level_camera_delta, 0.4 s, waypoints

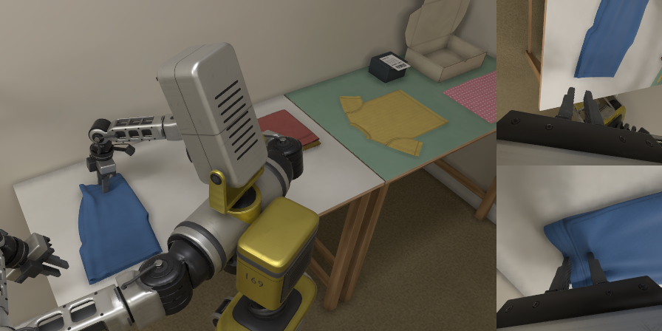R -422 1082 1075, -12 99 -8, 53 0 -85, 30. L -428 990 691, 47 83 31, 70 -56 44, 18. Base. Camera 1100, 3 67 74, 100 -4 0

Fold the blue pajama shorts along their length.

R502506496499499500491 L500501501500500500499 B500500500
